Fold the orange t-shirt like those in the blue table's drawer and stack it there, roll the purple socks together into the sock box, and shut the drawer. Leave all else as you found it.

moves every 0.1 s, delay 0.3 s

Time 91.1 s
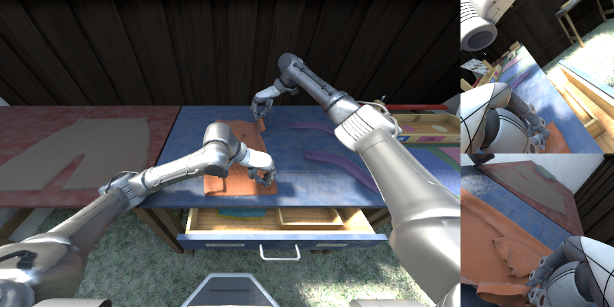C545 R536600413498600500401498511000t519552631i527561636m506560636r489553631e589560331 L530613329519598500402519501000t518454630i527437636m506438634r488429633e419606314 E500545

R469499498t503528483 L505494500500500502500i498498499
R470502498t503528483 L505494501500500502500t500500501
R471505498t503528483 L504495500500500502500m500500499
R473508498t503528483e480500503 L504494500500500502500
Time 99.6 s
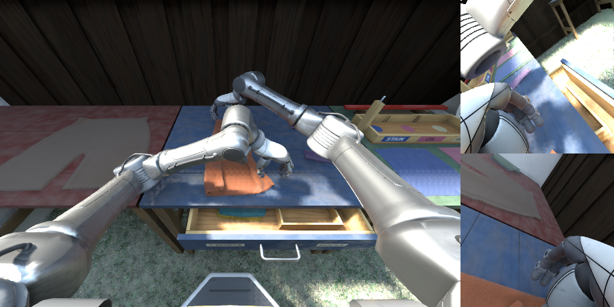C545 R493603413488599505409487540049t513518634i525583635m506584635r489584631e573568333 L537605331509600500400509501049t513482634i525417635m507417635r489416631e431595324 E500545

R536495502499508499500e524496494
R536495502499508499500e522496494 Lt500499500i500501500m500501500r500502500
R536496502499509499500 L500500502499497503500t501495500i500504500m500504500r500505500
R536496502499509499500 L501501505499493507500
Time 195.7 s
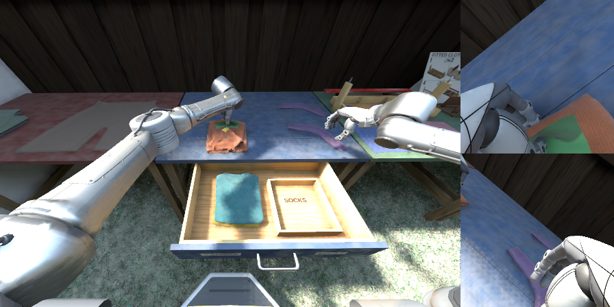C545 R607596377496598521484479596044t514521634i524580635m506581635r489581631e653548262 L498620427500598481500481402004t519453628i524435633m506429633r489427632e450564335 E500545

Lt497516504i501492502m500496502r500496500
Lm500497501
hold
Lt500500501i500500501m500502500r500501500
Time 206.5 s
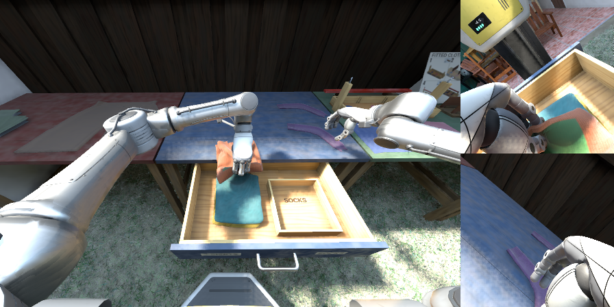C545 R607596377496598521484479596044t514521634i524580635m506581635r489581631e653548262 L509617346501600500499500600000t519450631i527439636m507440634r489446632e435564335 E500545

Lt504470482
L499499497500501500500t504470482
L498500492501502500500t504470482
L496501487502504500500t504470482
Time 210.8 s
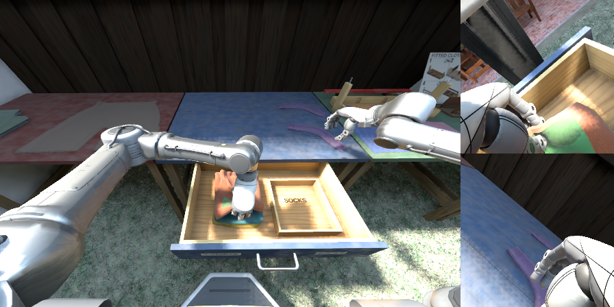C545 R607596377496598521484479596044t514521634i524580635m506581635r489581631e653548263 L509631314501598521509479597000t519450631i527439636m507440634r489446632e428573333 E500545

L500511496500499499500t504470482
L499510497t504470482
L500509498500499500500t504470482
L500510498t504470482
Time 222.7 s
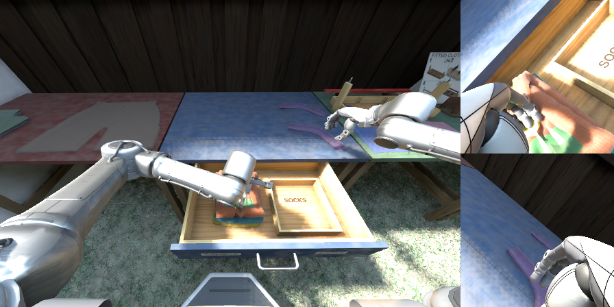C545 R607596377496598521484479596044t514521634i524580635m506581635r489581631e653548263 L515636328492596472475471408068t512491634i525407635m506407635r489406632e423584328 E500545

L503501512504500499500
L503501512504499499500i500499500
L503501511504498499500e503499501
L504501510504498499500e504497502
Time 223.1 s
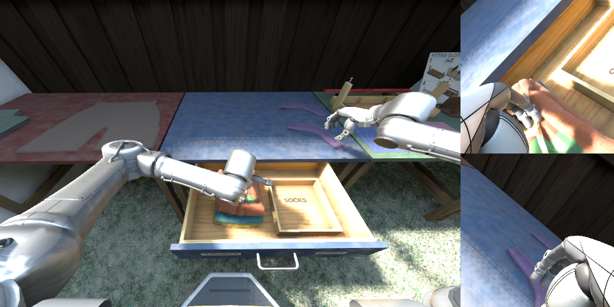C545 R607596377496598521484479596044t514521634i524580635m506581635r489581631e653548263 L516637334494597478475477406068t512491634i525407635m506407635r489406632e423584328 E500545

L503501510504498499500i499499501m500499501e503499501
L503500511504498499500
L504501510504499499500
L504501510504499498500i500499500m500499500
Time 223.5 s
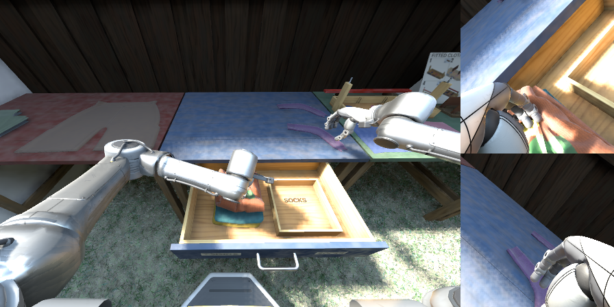C545 R607596377496598521484479596044t514521634i524580635m506581635r489581631e653548263 L518638339495598483476482405068t512491634i525407635m506407635r489406632e425583329 E500545

L503499508503498499500
L497489502500500500500
L491478495498502500500
L487472492496502500500
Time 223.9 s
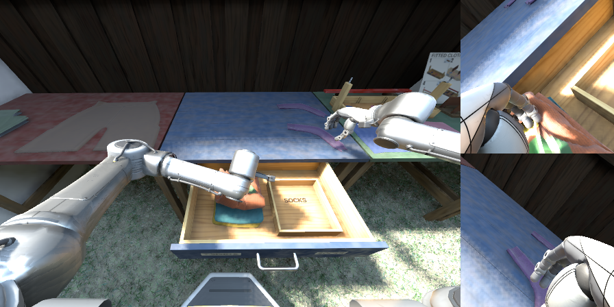C545 R607596377496598521484479596044t514521634i524580635m506581635r489581631e653548263 L520639344497599488478487403068t512491634i524406636m506407636r489406632e426584329 E500545

L487471491495502501500i500501500
L488471491495502502500
L489473491495502502500m500501500e492478505
L492483493497502501500e494485503
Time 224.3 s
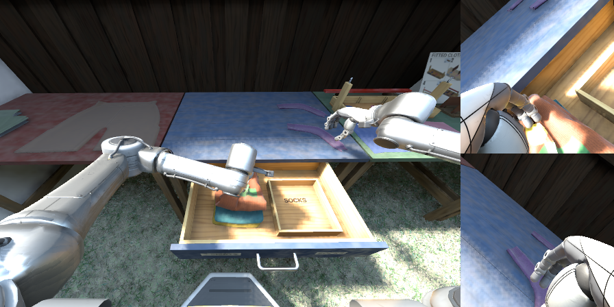C545 R607596377496598521484479596044t514521634i524580635m506581635r489581631e653548262 L518633344497599487477486404069t512491634i524406636m506406636r489406632e423580329 E500545

L496492497
hold
hold
L491498498501503499500t500498500i501500500m500502500r500501500
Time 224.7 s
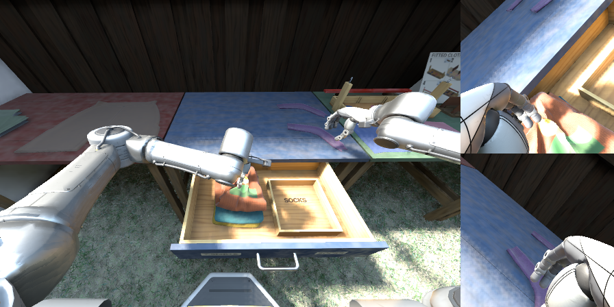C545 R607596377496598521484479596044t514521634i524580635m506581635r489581631e653548263 L514622340495598481475480405069t512491634i524406636m506406636r489406632e420573331 E500545

L483496498502506499500t501495500i501503499m500505499r500505500
L475494497503508498500t501492500i500507499m500509499r500508500
L471493497503509498500t502490500i500509500m500510500r500510500
L468493497503511498500t501496500i500505500m500505500r500505500
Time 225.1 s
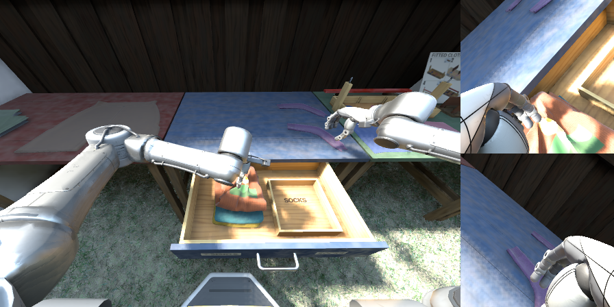C545 R607596377496598521484479596044t514521634i524580635m506581635r489581631e653548263 L513621340494598480474479406068t512491634i524406636m506406636r489406632e418572331 E500545

L466492498504512498500t500497500i500505500m500504500r500505500
L464492497504512497500t500502500i500501500m501500500
L463492497504512497500t500492499i499505500m500503500
L463492497504512497500t500499500i500501500m500501500e455486471
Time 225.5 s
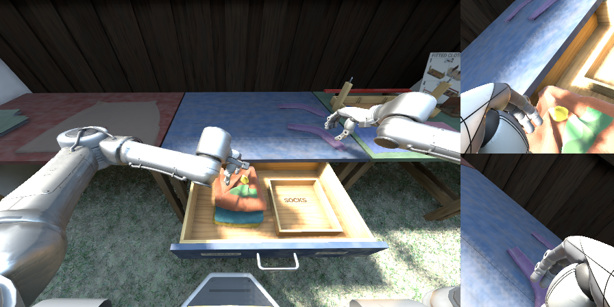C545 R607596377496598521484479596044t514521634i524580635m506581635r489581631e653548263 L501619339495599486460485410050t513482634i525415635m506417635r489416632e404571326 E500545

L465492497504512498500t500498500i500501500e457484470
L469493497504511498500t501489498i500507499m500504499e462481471
L473495498503510498500t500500501i500501500m500501500e471447479
L475496498503509498500t500502500e482417484
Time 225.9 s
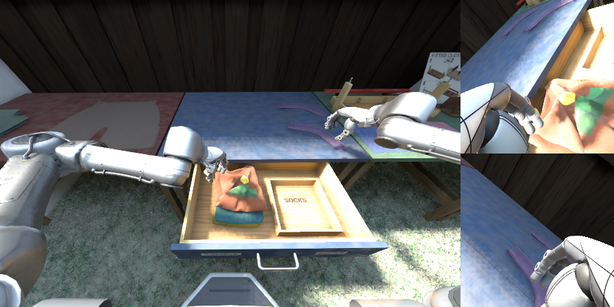C545 R607596377496598521484479596044t514521634i524580635m506581635r489581631e653548262 L487616339497600493444493417043t514478634i524419635m507419635r489419632e384567315 E500545

L476494498502507498500t499506501m500498501e487422483
L483495498500504498500e492456486
L492497499e497483494
Le500496500
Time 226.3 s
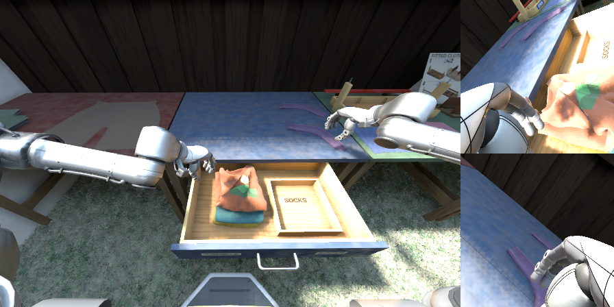C545 R607596377496598521484479596044t514521634i524580635m506581635r489581631e653548263 L477614338498600498433498426037t514475634i525422635m507421635r489419632e372547306 E500545

L499499500500500500500
hold
hold
B494499500
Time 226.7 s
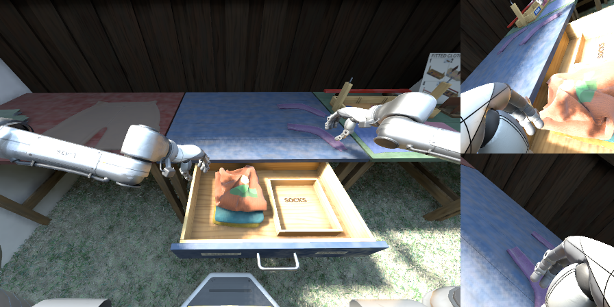C545 R607596377496598521484479596044t514521634i524580635m506581635r489581631e653548263 L471612338500600500429500429043t514479634i525419635m507420636r489419632e370535302 E500545

B482495500
L500499497 B466491500
R501496494 B454488500
B448487500
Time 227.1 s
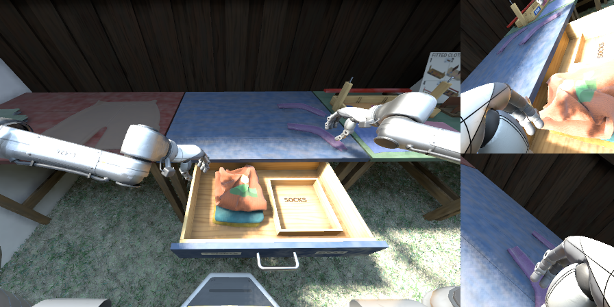C545 R607596377497598520484480597044t514521634i524580635m506581635r489581631e653548262 L471613338500600499429500429043t514479634i525419635m507419636r489419632e370535302 E500545

B449487500
B458490500
B472493500
B488497500
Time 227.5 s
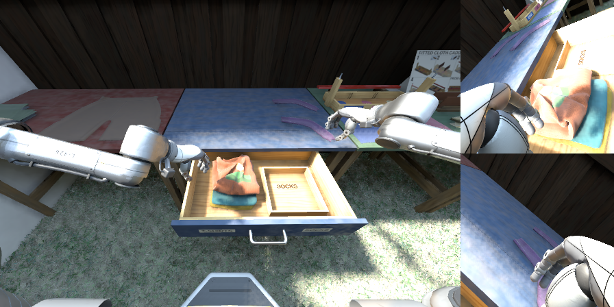C545 R607595377497598521484479596044t514521634i524580635m506581635r489581631e653547262 L471612338500600500429500429043t514479634i525419635m507419636r489419632e369535302 E500545

hold
hold
hold
hold
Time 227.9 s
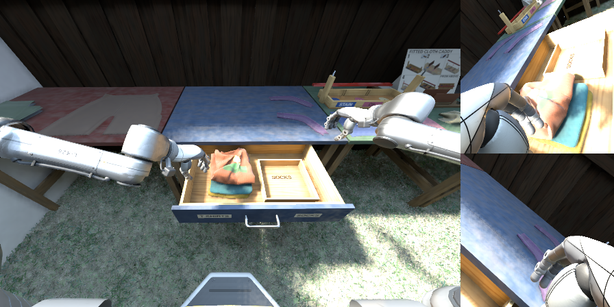C545 R607596378496598521484479596044t514521634i524580635m506581635r489581631e653548264 L471612339500600500429500429043t514479634i525419635m507419636r489419632e369536303 E500545

R483502493497498499500 L503500501498498501500
R467508491493497498500 L506503506496497503500
R459512490491496497500 L508504509495496504500
R459511489492496497500 L508503508496496504500
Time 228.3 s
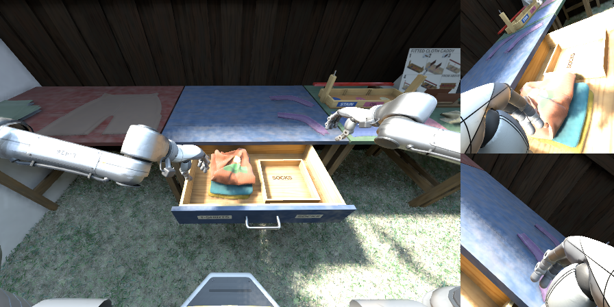C545 R607596377497598521484479596044t514521634i524580635m506581635r489581631e653548262 L471612338500600500429500429043t514479634i525419635m507419636r489419632e370535302 E500545

R458510487492495497500 L508502507496496504500
R459510486491495497500 L508502506496496504500
R459509487491496497500 L508503507495496503500
R459510488491496497500 L508503508495496503500
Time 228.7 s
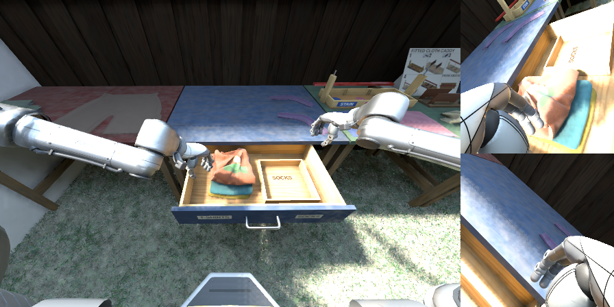C545 R591601372500600509478491597044t514521634i524580635m506581635r489581631e651553270 L474614341495600492434491426043t514479634i525419635m507419636r489419632e376534308 E500545

R459510489492495497500 L507503508496496504500
R459511488492495497500 L508502507496496504500
R459510488491496497500 L508502507496496504500
R459510488491496497500e476508534 L508503507496496503500
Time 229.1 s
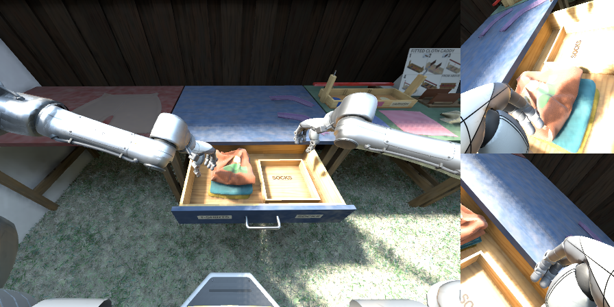C545 R574606367504600496471505596044t514521634i524580635m506581635r489581631e646558282 L478616344491598485439482423043t514479634i525419635m507419636r489419632e383532314 E500545

R459510488492496497500 L507503507496496503500
R459510488492496497500 L508503507495496504500
R460511488491495497500 L508502507495496504500e522494512
R460511488491495498500 L508502508496496504500e522494511
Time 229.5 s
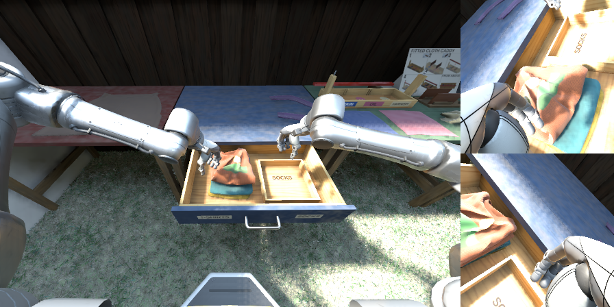C545 R560610363508599486467516593044t514521634i524580635m506581635r489581631e637563295 L481617347487597479444475421043t514479634i525419635m507419636r489419632e391530319 E500545

R459511488492496498500 L508503507496496503500
R459511488492496497500 L508503507496496503500
R459510488492496497500 L508502508496496504500
R462512488492496497500 L508504507496497504500
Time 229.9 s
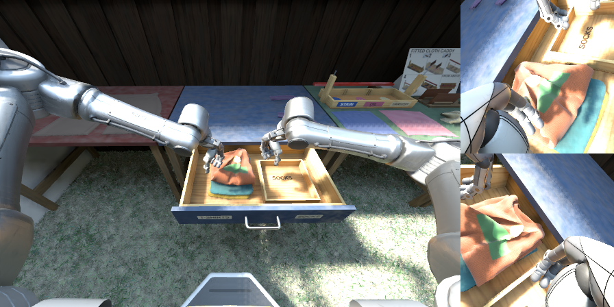C545 R541615357514595473461530587044t514521634i524580635m506581635r489581631e626566307 L484619351483594470451465420043t514479634i525419635m507419636r489419632e399528324 E500545

R475517492 L506512504
R488522498499499500500 L503521501
R496526500 L501526500
R498525500 L501525500
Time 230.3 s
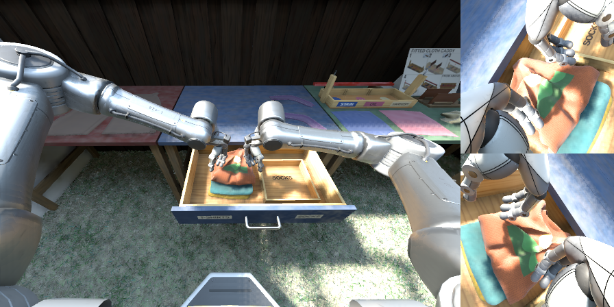C545 R525620352520591463458542581044t514521634i524580635m506581635r489581631e611570318 L488620353480591463457458420043t514479634i525419635m507419636r489419632e407527327 E500545

R499520499 L500520499
R499514499 L499514498e502508502
R500511498 L500510498
R500509497 L500508498
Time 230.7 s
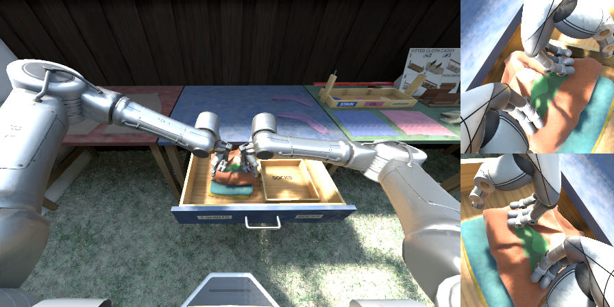C545 R524630352520591463458542580044t514521634i524580635m506581635r489581631e608577318 L488630354480591463457458420043t514479634i525419635m507419636r489419632e409535330 E500545

R499505495 L499506494
R498502493 L497502491
R498499492 L497500489
R498499492 L497500489
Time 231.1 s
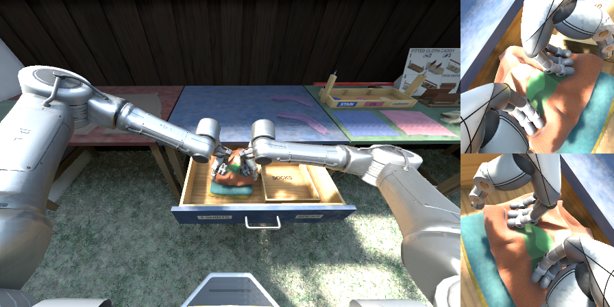C545 R523635352520591463458542580044t514521634i524580635m506581635r489581631e608580317 L488635354480591463457458420043t514479634i525419635m507420636r489419632e410538330 E500545

R498499492 L497500490
R497500492 L497500490
R497500492 L497500489
R498499491 L497500489
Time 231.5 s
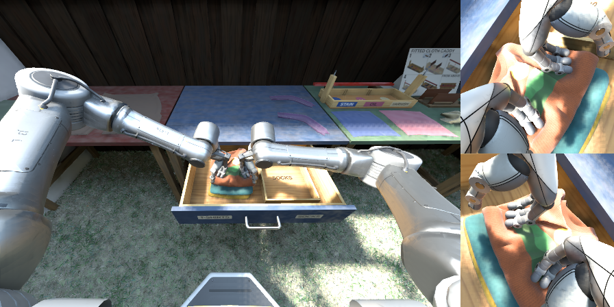C545 R523636349520591463458542581044t514521634i524580635m506581635r489581631e608581317 L487636350480591464457458420043t514479634i525419635m507419635r489419632e408538330 E500545

R498499491 L497500489
R498499492 L497500489m500500499
R497500493 L497500489
R497500492 L497499490
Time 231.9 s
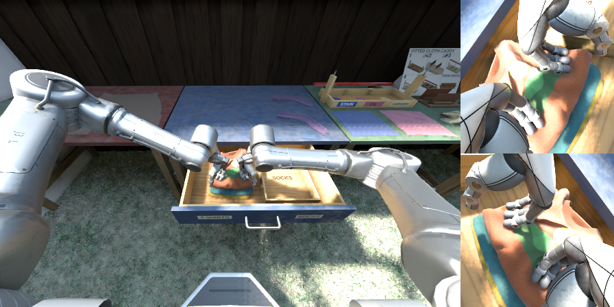C545 R522636345520591463458542581044t514521634i524580635m506581635r489581631e608582316 L486636346480591464457458420043t514479634i525419635m507419636r489419632e406539329 E500545

R498500492 L498499490
R498499492 L498500490m500500501
R498500492 L498500490
R498500492 L497500490
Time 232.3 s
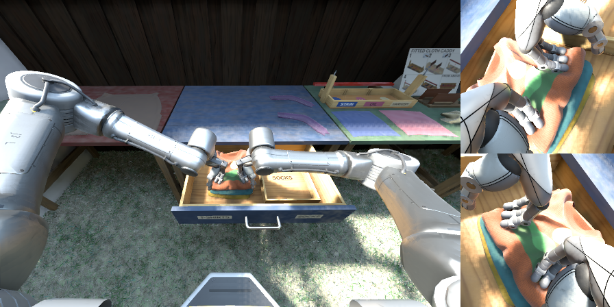C545 R521636343520591463458542581044t514521634i524580635m506581635r489581631e608582316 L485636342480591464457458420044t514479634i525419635m507419635r489419632e404539328 E500545

R498500492 L497500490
R498499493 L498500491
Ri501500500 L499499494
R499499498
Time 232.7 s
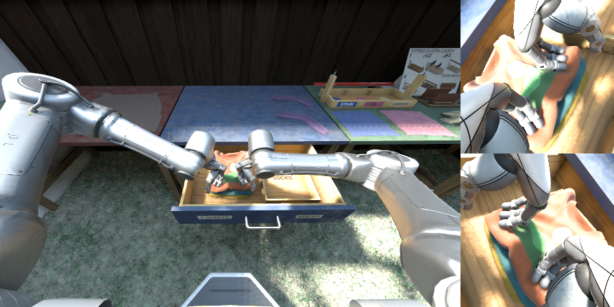C545 R520636340520591463458542581044t514521634i524580635m506581635r489581631e608583316 L484636338480591464457458420044t514479634i525419635m507419636r489419632e403540327 E500545

hold
hold
hold
hold
R501500499i499501500
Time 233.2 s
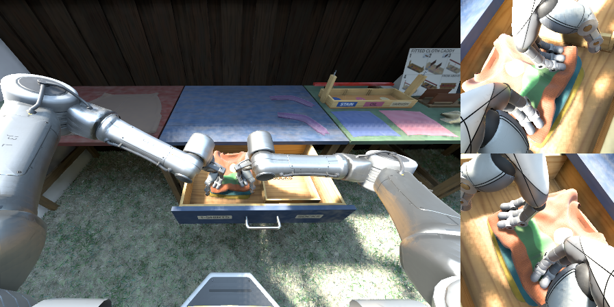C545 R519636339520591463458542581044t514521634i525580635m506581635r489581631e607584316 L484636336480591463457458420044t514479634i525419635m507419636r489419632e402540327 E500545

L501500499
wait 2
Ri501500500
hold
R501500499 L499500499
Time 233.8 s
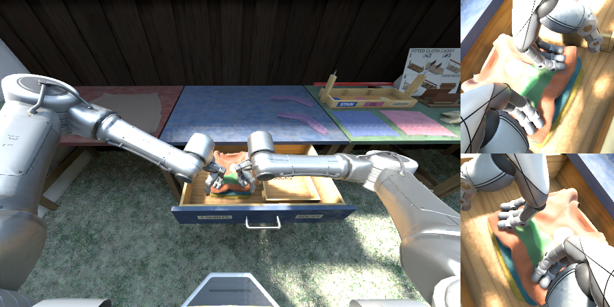C545 R520636339520591463458542581044t514521634i525581635m506581635r489581631e608584316 L484636336480591463457458420044t514479634i525419635m507419636r489419632e402540327 E500545

R502502499 L498502499e500500500
R502503499 L498503500e500501500
R502503499e502498499 L498503500e500501500
R502496499 L497497500
R502485499502500501500 L498485499502499499500
R501476498503500502500 L499476498503499498500
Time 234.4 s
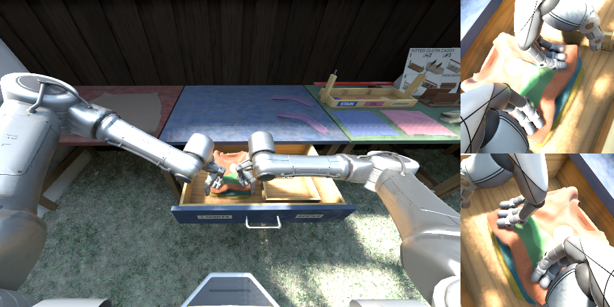C545 R520636339520591463458542581044t514521634i525581635m506581635r489581631e608584315 L483636336480591463457458420044t514479634i525419635m507419636r489419632e402540327 E500545

R501471498503500502500 L500471497503500498500
R501476503504500502500 L500476504504500498500
R501485514506501503500 L499485515506500497500
R501492521507501503500 L499492522507499497500
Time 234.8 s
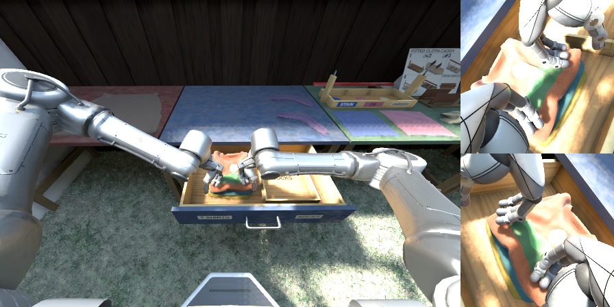C545 R521631338518592466457539582044t514521634i525581635m506581635r489581631e610581315 L483631336482592466457461419043t514479634i525419635m507419636r489419632e400538326 E500545

R501494523508501504500 L499494525508499496500e495501497
R502494523508501504500 L499494525508499496500
R502494523508501504500 L499494524508499496500
R502494523508501504500 L499495524508498496500
